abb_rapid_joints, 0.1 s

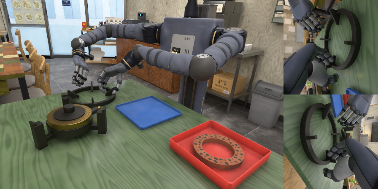R joints 73 87 -83 105 124 -43 -101, 506 -377 857, 57 -2 -82, 4 100 1, 34, tips 15 22 124, 21 71 125, 4 72 125, -12 72 122, -28 74 109. L joints 79 2 -90 102 34 -72 22, 480 -167 858, 55 16 -82, -27 96 0, 34, tips 15 -22 124, 21 -71 125, 4 -71 125, -12 -72 122, -27 -74 109. Torso joints 584. Camera 1037 434 1194, -74 -55 -40, -61 80 2
T_ROB_R: MoveAbsJ [73.2,87.2,-83.0,104.9,123.9,-42.8,-100.7], vmax, fine, tool0;
T_ROB_R: g_MoveTo 34.2;
T_ROB_R: Set_thumb [15.2,22.4,124.1];
T_ROB_R: Set_index [21.2,71.4,125.2];
T_ROB_R: Set_middle [3.9,71.7,125.4];
T_ROB_R: Set_ring [-12.3,72.2,121.7];
T_ROB_R: Set_little [-27.7,73.8,109.3];
T_ROB_L: MoveAbsJ [79.2,1.6,-90.4,102.5,33.6,-71.6,21.7], vmax, fine, tool0;
T_ROB_L: g_MoveTo 33.6;
T_ROB_L: Set_thumb [15.2,-22.3,124.1];
T_ROB_L: Set_index [20.7,-71.0,125.2];
T_ROB_L: Set_middle [3.8,-70.9,125.1];
T_ROB_L: Set_ring [-12.3,-71.9,121.6];
T_ROB_L: Set_little [-27.4,-73.9,109.4];
Set_torso [583.6];

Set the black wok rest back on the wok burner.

T_ROB_R: MoveAbsJ [70.6,86.5,-84.2,104.0,125.4,-39.8,-104.3], vmax, fine, tool0;
T_ROB_R: g_MoveTo 34.3;
T_ROB_R: Set_thumb [15.3,22.1,124.2];
T_ROB_R: Set_index [21.1,71.5,124.9];
T_ROB_R: Set_middle [3.9,71.8,125.3];
T_ROB_R: Set_ring [-12.3,73.0,121.6];
T_ROB_R: Set_little [-27.7,73.6,109.2];
T_ROB_L: MoveAbsJ [76.8,1.6,-92.3,101.6,30.6,-70.2,22.4], vmax, fine, tool0;
T_ROB_L: g_MoveTo 34.0;
T_ROB_L: Set_thumb [15.3,-22.4,124.2];
T_ROB_L: Set_index [20.7,-71.2,125.2];
T_ROB_L: Set_middle [3.8,-71.0,125.1];
T_ROB_L: Set_ring [-12.3,-71.8,121.6];
T_ROB_L: Set_little [-27.2,-74.2,109.4];
